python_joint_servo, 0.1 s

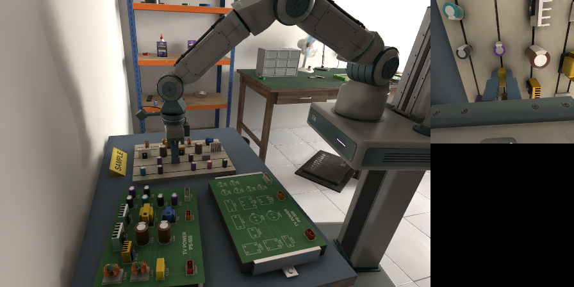R joints -21 60 -18 77 22 47 -15, 668 106 32, 0 0 -100, 19 -98 0, 11. Torso joints 562. Camera 592 774 423, -6 -89 -45, -100 5 4
arm.servo_j([-0.362, 1.050, -0.320, 1.338, 0.387, 0.814, -0.269])
arm.gripper.move(0.011)
torso.move(0.562)

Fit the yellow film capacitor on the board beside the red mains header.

arm.servo_j([-0.366, 1.036, -0.326, 1.342, 0.387, 0.824, -0.256])
arm.gripper.move(0.000)
